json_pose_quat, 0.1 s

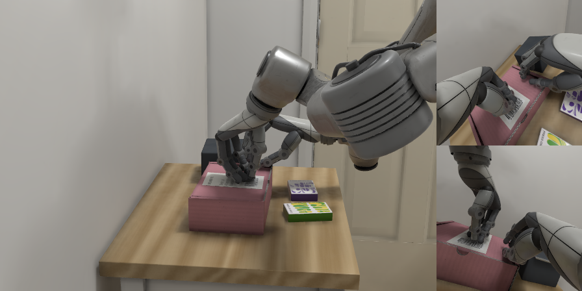R 497 -243 81, 68 6 -73, 71 -30 64, 8, tips 17 41 133, 25 65 136, 7 65 135, -11 66 131. L 521 -169 79, -13 -5 -99, -79 61 8, 0, tips 17 -44 133, 25 -55 136, 6 -53 134, -11 -55 131. Camera 644 935 449, -6 -96 -27, -100 6 0
{"right": {"position": [0.497, -0.243, 0.081], "rotation": [0.194, 0.742, 0.559, 0.314], "gripper": 0.008, "thumb": [0.017, 0.041, 0.133], "index": [0.025, 0.065, 0.136], "middle": [0.007, 0.065, 0.135], "ring": [-0.011, 0.066, 0.131]}, "left": {"position": [0.521, -0.169, 0.079], "rotation": [0.070, 0.442, -0.894, -0.007], "gripper": 0.000, "thumb": [0.017, -0.044, 0.133], "index": [0.025, -0.055, 0.136], "middle": [0.006, -0.053, 0.134], "ring": [-0.011, -0.055, 0.131]}}

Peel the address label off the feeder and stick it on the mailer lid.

{"right": {"position": [0.498, -0.243, 0.078], "rotation": [0.194, 0.742, 0.560, 0.313], "gripper": 0.022, "thumb": [0.014, 0.026, 0.136], "middle": [0.007, 0.066, 0.135]}, "left": {"position": [0.501, -0.164, 0.076], "rotation": [0.073, 0.442, -0.894, -0.011], "thumb": [0.018, -0.046, 0.133], "index": [0.025, -0.053, 0.135], "middle": [0.006, -0.054, 0.135]}}
